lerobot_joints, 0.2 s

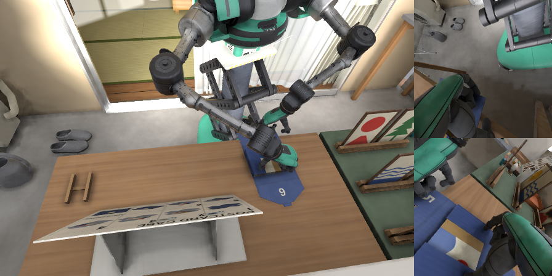R joints 73 58 -76 88 107 -57 -55, 529 -212 34, 0 1 -100, 29 96 1, 63, tips 18 -9 122, 15 94 126, 6 44 74, -10 40 66, -21 39 60. L joints 80 11 -93 91 83 -70 -69, 391 -94 -8, 37 9 -93, 75 55 35, 30, tips 16 -16 107, 16 -78 107, 6 -44 74, -10 -40 66, -22 -39 60. Torso joints 217. Base. Camera 757 -620 695, -53 30 -79, 48 88 2
{"right_j1.pos": 73.5, "right_j2.pos": 58.0, "right_j3.pos": -76.4, "right_j4.pos": 88.4, "right_j5.pos": 107.3, "right_j6.pos": -56.5, "right_j7.pos": -54.9, "right_grip.pos": 66, "right_thumb_x.pos": 18.1, "right_thumb_y.pos": -9.0, "right_thumb_z.pos": 122.2, "right_index_x.pos": 15.2, "right_index_y.pos": 94.4, "right_index_z.pos": 125.8, "right_middle_x.pos": 6.3, "right_middle_y.pos": 43.8, "right_middle_z.pos": 74.1, "right_ring_x.pos": -9.9, "right_ring_y.pos": 40.3, "right_ring_z.pos": 65.8, "right_little_x.pos": -21.1, "right_little_y.pos": 39.1, "right_little_z.pos": 59.7, "left_j1.pos": 80.1, "left_j2.pos": 11.4, "left_j3.pos": -93.5, "left_j4.pos": 91.0, "left_j5.pos": 83.5, "left_j6.pos": -70.0, "left_j7.pos": -69.2, "left_grip.pos": 31, "left_thumb_x.pos": 15.8, "left_thumb_y.pos": -16.2, "left_thumb_z.pos": 106.8, "left_index_x.pos": 16.0, "left_index_y.pos": -78.2, "left_index_z.pos": 107.2, "left_middle_x.pos": 6.1, "left_middle_y.pos": -43.6, "left_middle_z.pos": 74.4, "left_ring_x.pos": -9.6, "left_ring_y.pos": -40.5, "left_ring_z.pos": 66.3, "left_little_x.pos": -21.5, "left_little_y.pos": -38.9, "left_little_z.pos": 59.9, "t1.pos": 216.8, "forward.pos": 0.0, "left.pos": 0.0, "turn_left.pos": 0.0}

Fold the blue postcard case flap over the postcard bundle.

{"right_j1.pos": 73.6, "right_j2.pos": 57.4, "right_j3.pos": -76.9, "right_j4.pos": 88.0, "right_j5.pos": 106.4, "right_j6.pos": -56.6, "right_j7.pos": -54.4, "right_grip.pos": 66, "right_thumb_x.pos": 17.3, "right_thumb_y.pos": -8.5, "right_thumb_z.pos": 122.6, "right_index_x.pos": 15.2, "right_index_y.pos": 94.4, "right_index_z.pos": 126.8, "right_middle_x.pos": 6.1, "right_middle_y.pos": 43.8, "right_middle_z.pos": 74.6, "right_ring_x.pos": -9.7, "right_ring_y.pos": 40.3, "right_ring_z.pos": 66.2, "right_little_x.pos": -21.2, "right_little_y.pos": 39.3, "right_little_z.pos": 59.7, "left_j1.pos": 80.2, "left_j2.pos": 11.3, "left_j3.pos": -93.4, "left_j4.pos": 90.6, "left_j5.pos": 83.5, "left_j6.pos": -70.1, "left_j7.pos": -69.3, "left_grip.pos": 31, "left_thumb_x.pos": 15.7, "left_thumb_y.pos": -15.9, "left_thumb_z.pos": 106.5, "left_index_x.pos": 15.9, "left_index_y.pos": -78.1, "left_index_z.pos": 107.1, "left_middle_x.pos": 6.2, "left_middle_y.pos": -43.5, "left_middle_z.pos": 74.4, "left_ring_x.pos": -9.6, "left_ring_y.pos": -40.5, "left_ring_z.pos": 66.4, "left_little_x.pos": -20.8, "left_little_y.pos": -38.9, "left_little_z.pos": 59.6, "t1.pos": 216.5, "forward.pos": 0.0, "left.pos": 0.0, "turn_left.pos": 0.0}
